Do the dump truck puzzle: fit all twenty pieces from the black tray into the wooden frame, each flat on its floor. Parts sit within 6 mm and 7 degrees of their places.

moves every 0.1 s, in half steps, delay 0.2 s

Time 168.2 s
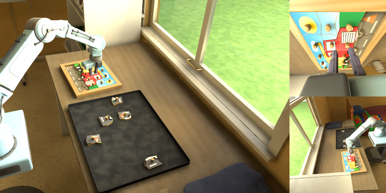C537 R449711575491599510429501430025e404620517

R559500416496464494500
R558500418497464495500
R561500417497464495500
R561500415497462495500
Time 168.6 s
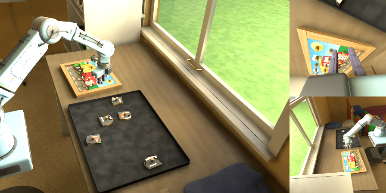C537 R460711559493600505448500414025e411617511

R559500416497462495500
R559500416497464495500
R561500415498464493500
R561504415498464493500
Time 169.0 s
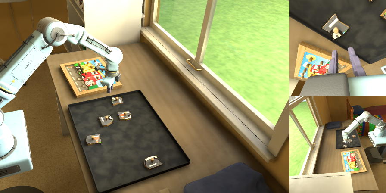C537 R473711540495600501475500403025e419614501

R558508418499468496500
R551518426501476496500
R542530440501486498500
R527536461
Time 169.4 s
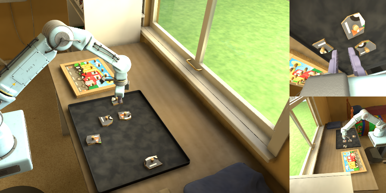C537 R487712521499600500501500400025e428613490

R514532483
R504522495
hold
hold
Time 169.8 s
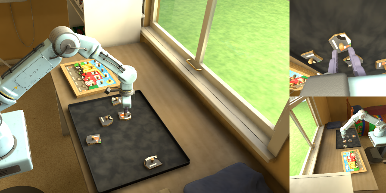C537 R493719512500600500507500400025e434617486

hold
hold
R499506502
R499512502
R500518500
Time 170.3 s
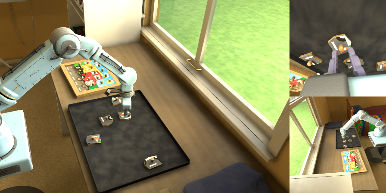C537 R493720512500600500507500400025e434617486

R501522498
R501520498
R501514498
hold
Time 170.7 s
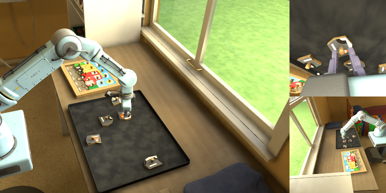C537 R493724512500600500507500400025e436620487

R501504498
hold
hold
R500498500498500499485
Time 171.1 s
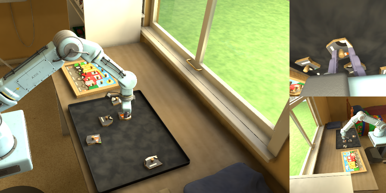C537 R493725512500600500507500400025e436620487

hold
hold
hold
hold
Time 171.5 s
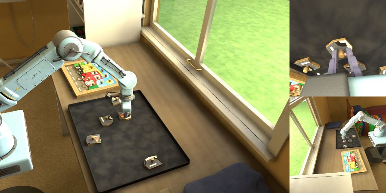C537 R493725512500600499507499400015e436620487

hold
R500500500500500500496
hold
hold
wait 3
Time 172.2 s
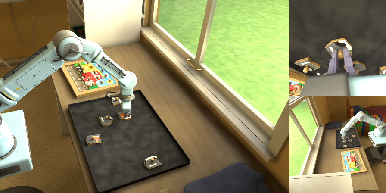C537 R493725512500600499507499400013e436620487

hold
R498484499
R495464503500498500500
R481446515500490500500
R463440530500480500500
R444450543500462500500
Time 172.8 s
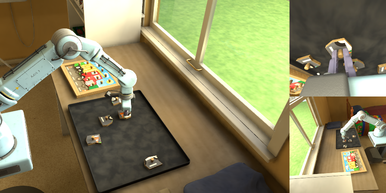C537 R493720512500600499508499400013e433616487

R432470549500446500500
R428488553502438501500
R429496551502436501500
R430498549500434500500
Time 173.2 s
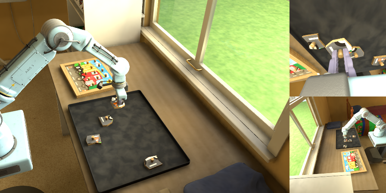C537 R482712520501600500534499406013e426609487

R432500549500436500500
R432500549500436500500
R432500549500436500500
R432500549500438500500
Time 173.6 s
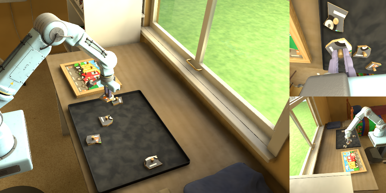C537 R466711531500600500575500433013e421606489

R432500549500438500500
R434500548500436500500
R434500548499436502500
R431504551499440502500
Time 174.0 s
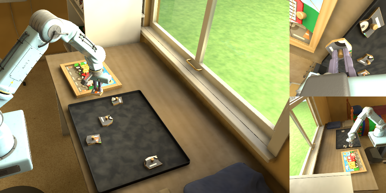C537 R451711542500600500597500476013e417604492

R430508553502446501500
R438516547502464501500
R452524537500484500500
R472526522500494500500
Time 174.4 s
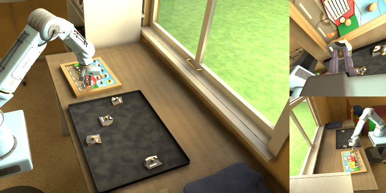C537 R436712554499600500598500521013e413605497

R486522510
R497514501
R498508499
R500504500
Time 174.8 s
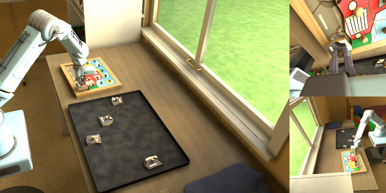C537 R429717559499600500596501529013e412609502

hold
hold
hold
R501500503
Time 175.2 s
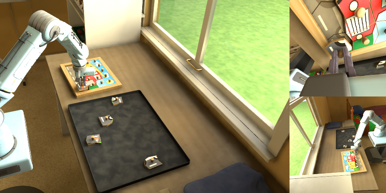C537 R429718559499600500596501529013e412609503

R502502507
R503504509
R502506507
R501506504
R501508503
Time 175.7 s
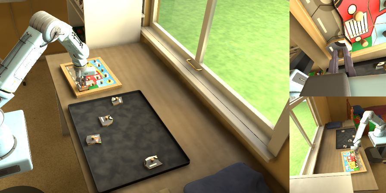C537 R430719561499600500596501529013e412610504

R500510500
R500510500
R501510498
R501510496
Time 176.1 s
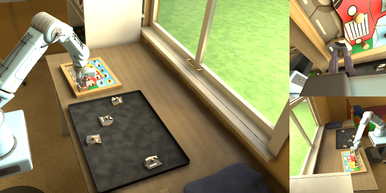C537 R430721561499600500596501529013e413612505

R501508496
R500504500
R500502500
hold
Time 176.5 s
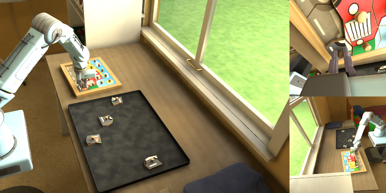C537 R430723560499600500596501529013e413613505

hold
R500500500500500500512
hold
hold
hold
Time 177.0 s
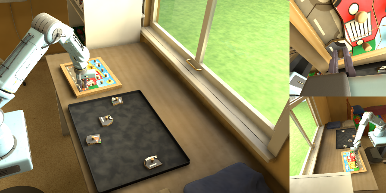C537 R430723560499600500596501529019e413613505

R500498500
R498494499
R496484499
R498472499
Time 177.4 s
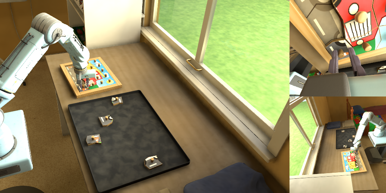C537 R430722560499600500596501529025e413613505

R506462489
R526458466
R544460443
R558474426
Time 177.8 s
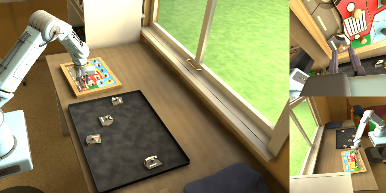C537 R431716559499600501596500529025e412609502

R562488417500498500500
R565496416
R565500416498498499500
R565502416
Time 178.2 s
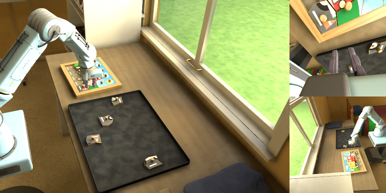C537 R443711542499600501595500530025e417603490

R565500416500498500500
R563500415500498500500
R563500415500498500500
R565500416500498500500
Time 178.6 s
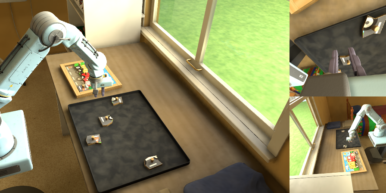C537 R457711524499600500595500531025e423601478

R566500414
R565500416500498500500
R564500418
R565500416498498499500
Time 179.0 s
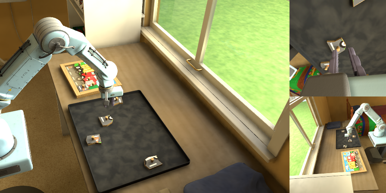C537 R471711505499600500595500532025e429601466

R565500416
R565500416500498500500
R565500416
R562500417500498500500
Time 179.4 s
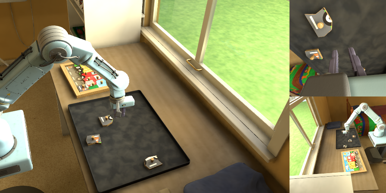C537 R486711486500600500594501534025e435603455

R565500416
R565500416501498498500
R564500418501496498500
R565500416
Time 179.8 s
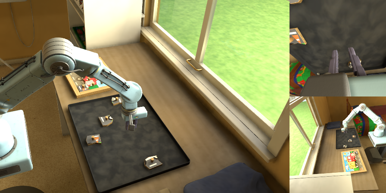C537 R500711468499600500594501535025e440608443

R565502416
R562508417498498499500
R558514424
R549526438
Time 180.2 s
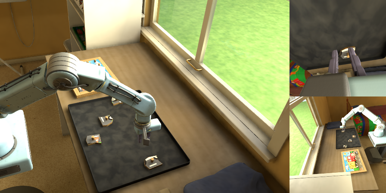C537 R514711449500600500593500537025e445615433

R536534453
R518534476
R507526492
R503514499
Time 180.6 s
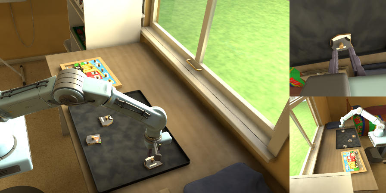C537 R523717437500600500593500537025e451626428

R500504500
hold
hold
R497506503502500501500
R494512506
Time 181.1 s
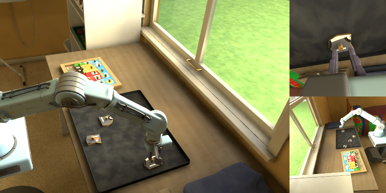C537 R523720436500600500593500537025e452628427

R494520504
R497522503500498500500
R502520501
R504514501
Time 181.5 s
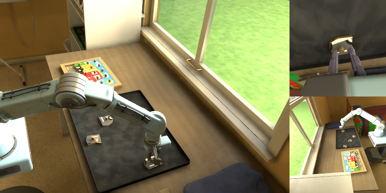C537 R523722437500600500593500537025e453629427

R504506501
hold
R500500500
hold
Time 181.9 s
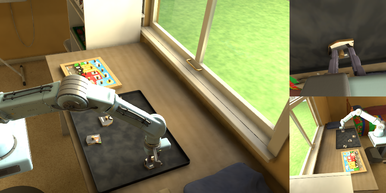C537 R523725438500600500592500538025e454631427

R500500500500500500485
hold
hold
hold
hold
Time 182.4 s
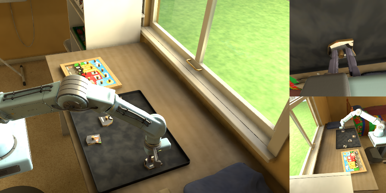C537 R523725438500600500592500538013e454631427

R500500500500500500496
hold
hold
R500482500
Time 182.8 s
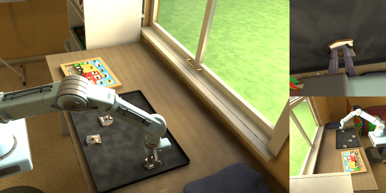C537 R523725438500600500592500538013e454631427

R496462505
R482444522500504500500
R467438544500510500500
R451450566500518500500
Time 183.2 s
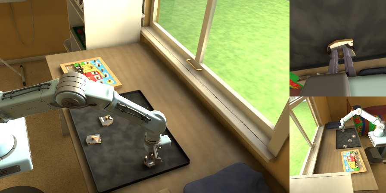C537 R522720438500600500593500538013e453629427

R441474580499526502500
R437490585499530502500
R435496590500532500500
R436498589500530500500
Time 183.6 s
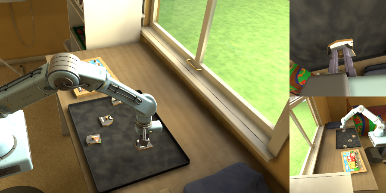C537 R511711453500600500597500523013e446616434

R436500589500530500500
R436500589500530500500
R436500587500530500500
R436500587500532500500
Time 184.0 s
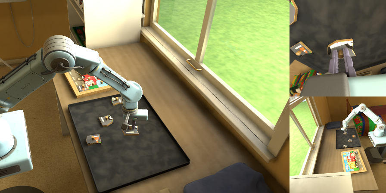C537 R497711473500600500600500499013e440608447

R436500587500532500500
R436500589499530502500
R436500589499530502500
R438500589500530500500
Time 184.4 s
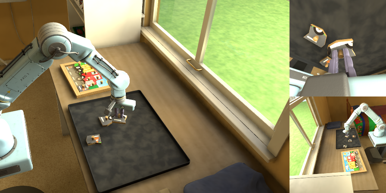C537 R483711492500600500597500476013e433603460

R438500589500532500500
R438500587500532500500
R436500589500530500500
R436500587500530500500
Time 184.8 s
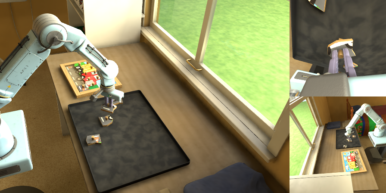C537 R470711512500600500589500454013e426601474

R438500589500532500500
R438500589500530500500
R438500587500530500500
R436500587500532500500
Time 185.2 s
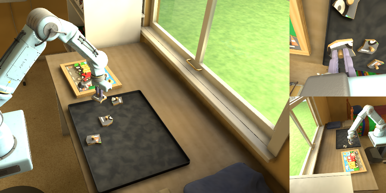C537 R456711532500600500576500435013e417601488

R436500589502532501500
R438500589502530501500
R438500589499530502500
R436502589500530500500
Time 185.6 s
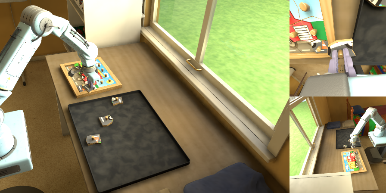C537 R442711551500600500558500419013e407604500

R439508585500526500500
R449516574500516500500
R458526558500508500500
R474528534
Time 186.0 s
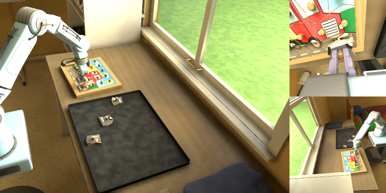C537 R428712570500600500540500409013e397609512

R489524515
R499516504
R500508500
hold
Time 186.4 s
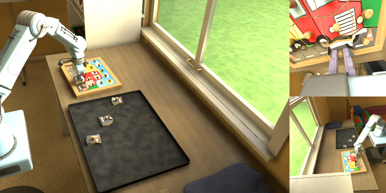C537 R424718576500600500538500408013e394615519

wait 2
R503502499
R503504499
R503508499
R501510498
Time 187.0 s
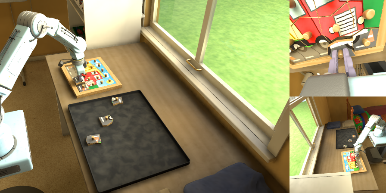C537 R424718576500600500539500408013e394616519

R500510500
R500508500
R500510500
R501510498
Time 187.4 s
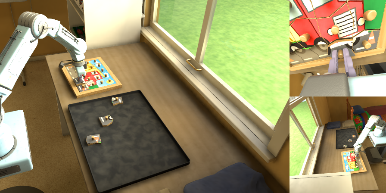C537 R424720576500600500539500408013e395617519

R503508499
R501506498
R501504498
R500502500
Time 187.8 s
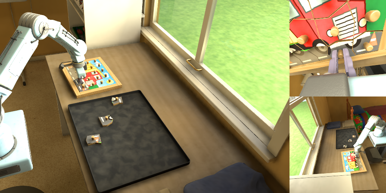C537 R424722576500600500539500408013e395618520

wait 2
R500502500500502500512
hold
R500502500500500500500
hold
